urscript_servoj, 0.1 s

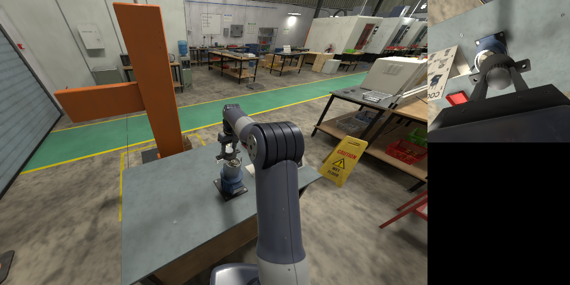R joints -13 42 56 0 81 -17, 599 124 1082, 1 0 -100, -51 86 0, 50. Torso joints 541. Base. Camera 28 160 1580, 79 6 -61, 8 -100 0
servoj([-0.2265, 0.7382, 0.9836, -0.0022, 1.4124, -0.3050])
rq_move(140)
set_torso([0.541])
set_base([0.000, 0.000, 0.0000])

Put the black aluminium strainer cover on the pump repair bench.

servoj([-0.3245, 0.7256, 0.9857, -0.0017, 1.4249, -0.2084])
rq_move(163)
set_base([0.000, 0.000, -0.0001])
